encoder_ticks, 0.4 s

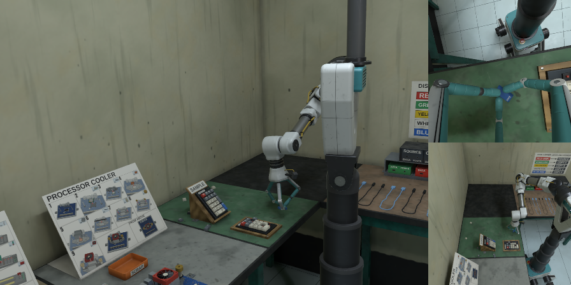R joints 50 65 -103 134 48 -75 39, 261 -257 22, -14 -6 -99, 77 62 -14, 9, tips 0 -4 167, 13 6 167, -13 6 167. Torso joints 504. Base. Camera -156 1266 724, 42 -88 -24, -91 -42 -6
2614,2791,878,3576,2595,1194,2497,9,0,-4,167,13,6,167,-13,6,167,504,0,0,2048

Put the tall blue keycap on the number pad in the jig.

2608,2743,924,3552,2674,1173,2666,5,0,-4,166,10,6,166,-9,6,166,504,0,0,2048
